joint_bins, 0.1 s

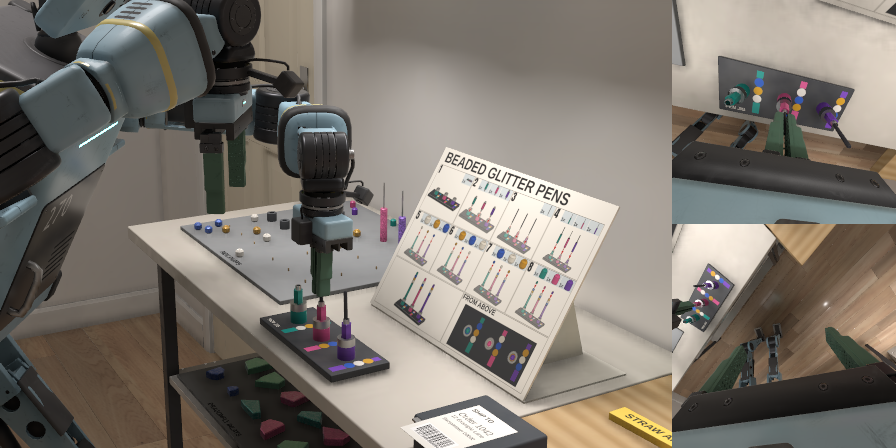R joints 142 57 -86 110 -67 109 -123, 424 -288 1134, 0 0 -100, 0 -100 0, 110. L joints 111 12 -88 87 86 -90 109, 500 3 901, -2 -1 -100, 57 -82 0, 4. Torso joints 407. Base. Camera 688 -1443 1454, -11 95 -30, 99 11 0

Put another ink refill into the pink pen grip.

128 128 128 128 128 128 128 255 128 128 128 128 128 128 128 40 128 128 128 128
